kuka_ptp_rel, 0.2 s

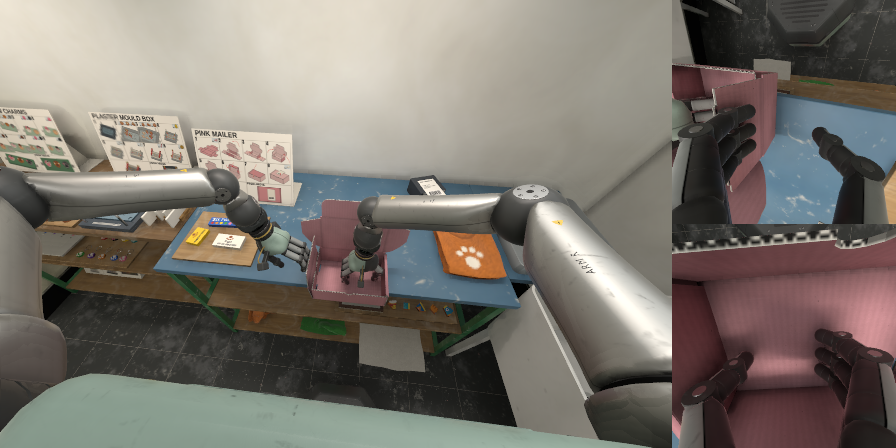R joints 82 11 -112 83 -65 -5 72, 508 -35 840, 1 0 -100, 0 100 0, 71, tips 0 -45 145, 23 43 146, 0 43 146, -23 44 146. L joints 92 53 -111 110 -54 6 55, 478 181 941, 0 -36 -93, 1 93 -36, 65, tips 0 42 145, 23 -40 146, 0 -40 146, -23 -41 147. Torso joints 816. Base. Head 6 49. Camera 129 10 1540, 65 7 -75, 10 -99 0

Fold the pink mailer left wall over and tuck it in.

R: PTP_REL {A1 0.01, A2 -0.04, A3 0.01, A4 0.02, A5 -0.04, A6 -0.02, A7 0.06}
L: PTP_REL {A1 0.44, A2 -4.28, A3 -0.06, A4 0.03, A5 -1.39, A6 -2.39, A7 4.14}
L: GRIP(65.0)
